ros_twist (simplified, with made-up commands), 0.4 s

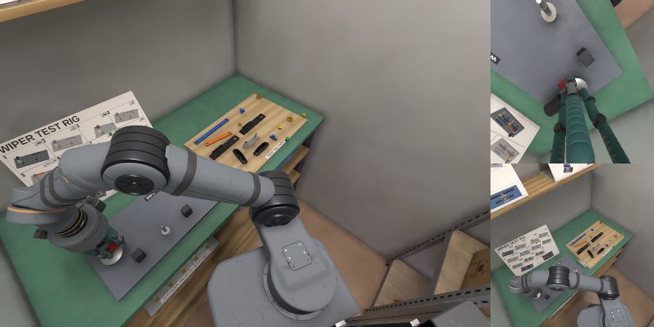R 335 438 69, 6 1 -100, -87 -50 -6, 35. Camera 10 141 732, 57 -21 -79, -35 -94 0

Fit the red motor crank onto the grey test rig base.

twist: {linear: {x: -0.001, y: 0.013, z: -0.018}, angular: {x: -0.29, y: 0.08, z: 0.00}}
gripper: {position: 0.000}
